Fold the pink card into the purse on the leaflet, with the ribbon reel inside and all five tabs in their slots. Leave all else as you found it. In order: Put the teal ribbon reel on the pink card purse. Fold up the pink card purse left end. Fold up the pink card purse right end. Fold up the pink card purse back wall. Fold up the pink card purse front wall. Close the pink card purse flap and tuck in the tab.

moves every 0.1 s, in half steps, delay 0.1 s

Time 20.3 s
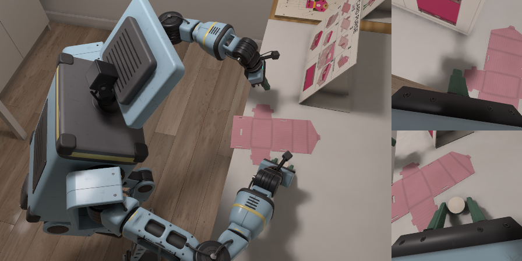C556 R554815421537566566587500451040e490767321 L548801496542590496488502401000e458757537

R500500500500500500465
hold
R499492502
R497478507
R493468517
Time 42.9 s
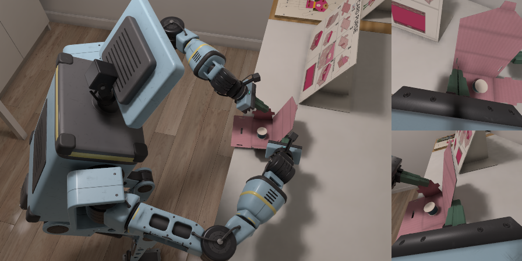C556 R556801440524549584596500473000e495771334 L545802470571569492487501401001e458763536

R490498503
hold
hold
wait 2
R500502483
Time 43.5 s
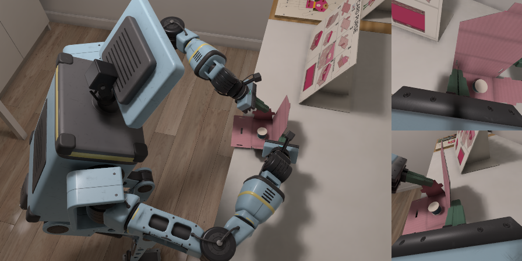C556 R554800440523549584596500473000e494770332 L545802471571570491487500401001e458763536

R499506465500500500540
R497510447500498500540
R493516441497496501540
R487520445496490500540
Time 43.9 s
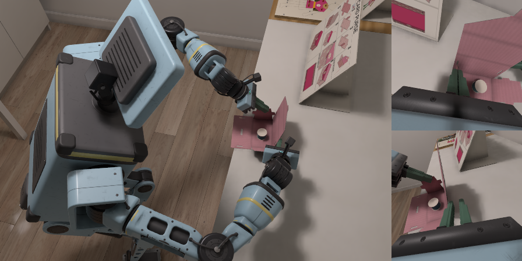C556 R554801433523549584596500474020e492771327 L545802471571570491487500401000e458763536

R482522454495484502540
R484520464495484502540
R487516473497488501531
R490516483497492501500
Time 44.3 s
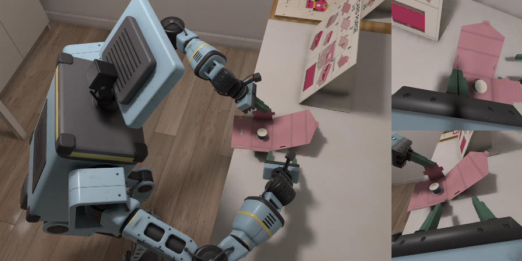C556 R551805423515552584599500483078e488774321 L545802470571570491487500401000e458763536

R492520493497496501500
R493522512
R495522528
R502514544
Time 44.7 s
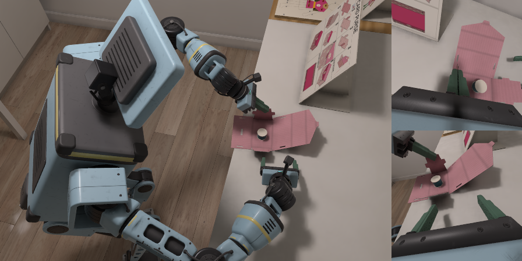C556 R549809421511553584599500487094e488775321 L545802470571570491487500401000e458763536

R507504552
R508498555
R507498548500500500482
R499490534
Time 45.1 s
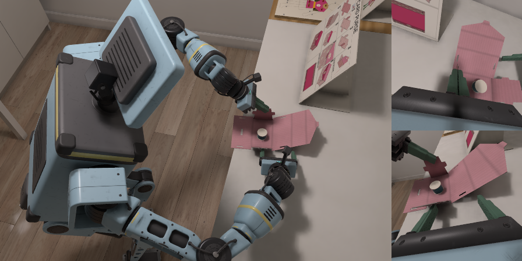C556 R550811432511553584599501487094e491776329 L545802470571570491487500401000e458763536

R491482522500500500473e509482506
R486476514
R482476508500500500477
R478482500
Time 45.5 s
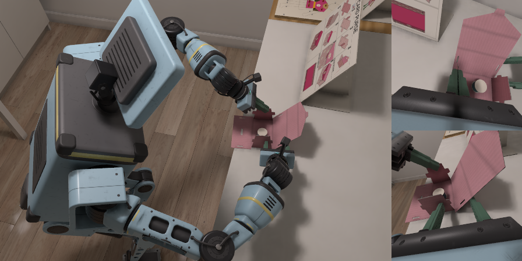C556 R548807438511553584599501487060e493774331 L545802471571570491487500401000e458763536

R477488497
R482498497
R488506497
R494506498
